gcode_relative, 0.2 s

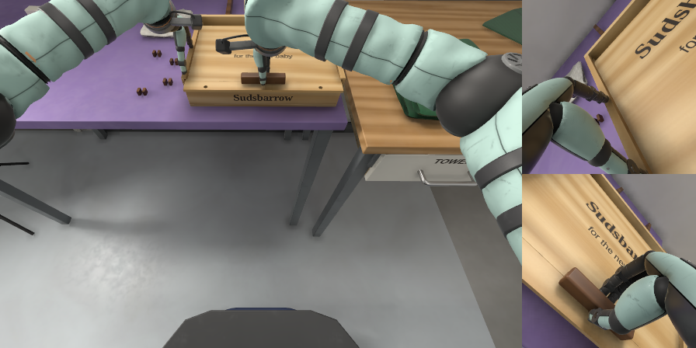R 661 -5 91, 0 -1 -100, 100 -1 0, 13, tips 13 24 104, 18 50 105, 4 50 104. L 728 178 94, 0 0 -100, -100 -4 0, 81, tips 13 11 102, 18 -89 104, 3 -113 99. Base. Head 0 45. Camera 194 0 436, 52 0 -86, 0 -100 0

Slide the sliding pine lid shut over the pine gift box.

T1 G91 G1 X4.8 Y0.8 Z0.1 A0.0 B0.0 C0.0 S0.2
